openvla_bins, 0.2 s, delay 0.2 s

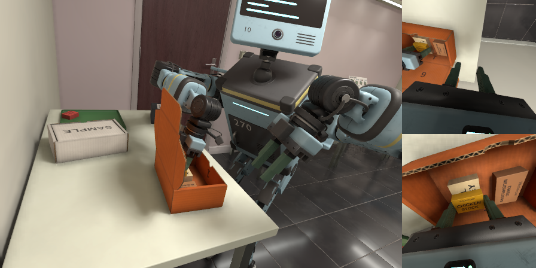R -74 104 739, -43 87 25, 35 41 -84, 62. L 137 78 517, -59 76 27, 22 47 -85, 38. Base. Camera 1253, 16 -91 -38

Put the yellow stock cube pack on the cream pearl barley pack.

128 128 128 128 128 128 178 128 128 128 128 128 128 87 128 128 128
